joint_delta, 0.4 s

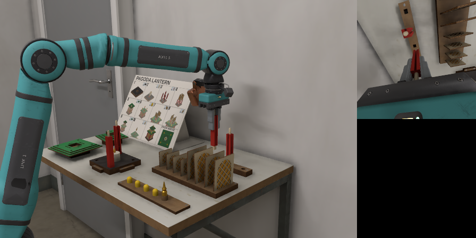R joints 7 11 88 0 81 -110, 762 -89 148, 0 0 -100, -98 -22 0, 17. Camera 22 -1142 502, 48 84 -25, 87 -50 -2

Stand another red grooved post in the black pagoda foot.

R457407571500522543483
